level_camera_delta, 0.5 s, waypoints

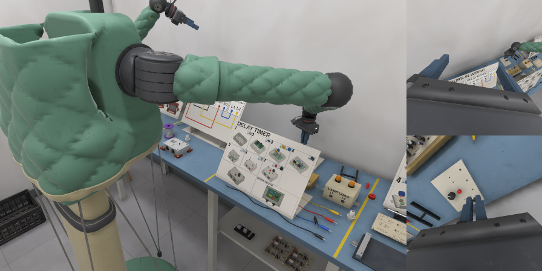R 534 740 1243, 1 100 1, -49 0 87, 8. L -51 183 1526, 83 51 25, 23 9 -97, 110. Base. Camera 840, 0 49 87, 100 1 0

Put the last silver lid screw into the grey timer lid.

R414348507499476501493 L500500501 B500500500
